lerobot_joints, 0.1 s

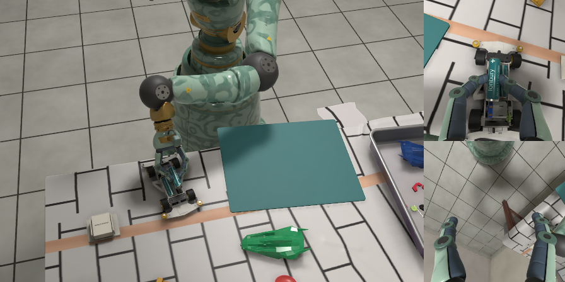R joints 139 16 -92 91 127 -97 -13, 357 21 1006, 0 0 -100, 0 100 0, 83, tips 0 -50 96, 0 49 97. L joints 72 35 -49 77 21 -98 173, 573 296 793, 38 52 -76, 86 -50 8, 8, tips 0 9 96, 0 -10 96. Torso joints 204. Camera 955 650 1534, -52 -36 -77, -59 81 2
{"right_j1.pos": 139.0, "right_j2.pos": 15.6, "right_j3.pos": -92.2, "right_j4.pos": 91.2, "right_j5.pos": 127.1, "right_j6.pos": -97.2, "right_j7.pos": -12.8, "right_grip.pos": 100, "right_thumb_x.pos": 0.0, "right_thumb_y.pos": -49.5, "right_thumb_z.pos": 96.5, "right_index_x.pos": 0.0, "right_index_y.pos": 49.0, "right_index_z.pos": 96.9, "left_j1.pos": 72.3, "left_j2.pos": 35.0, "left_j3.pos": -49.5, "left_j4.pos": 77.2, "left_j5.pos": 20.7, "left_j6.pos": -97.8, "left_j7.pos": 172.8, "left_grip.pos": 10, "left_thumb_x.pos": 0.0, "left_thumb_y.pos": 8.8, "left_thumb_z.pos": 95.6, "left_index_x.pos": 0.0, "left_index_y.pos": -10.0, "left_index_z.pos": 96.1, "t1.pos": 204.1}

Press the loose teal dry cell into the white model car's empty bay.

{"right_j1.pos": 139.1, "right_j2.pos": 15.6, "right_j3.pos": -92.2, "right_j4.pos": 91.3, "right_j5.pos": 127.1, "right_j6.pos": -97.2, "right_j7.pos": -12.7, "right_grip.pos": 100, "right_thumb_x.pos": 0.0, "right_thumb_y.pos": -49.5, "right_thumb_z.pos": 96.5, "right_index_x.pos": 0.0, "right_index_y.pos": 49.0, "right_index_z.pos": 96.9, "left_j1.pos": 72.1, "left_j2.pos": 35.0, "left_j3.pos": -49.3, "left_j4.pos": 77.1, "left_j5.pos": 20.3, "left_j6.pos": -97.7, "left_j7.pos": 172.8, "left_grip.pos": 0, "left_thumb_x.pos": 0.0, "left_thumb_y.pos": -11.1, "left_thumb_z.pos": 83.5, "left_index_x.pos": 0.0, "left_index_y.pos": 18.4, "left_index_z.pos": 76.6, "t1.pos": 204.2}
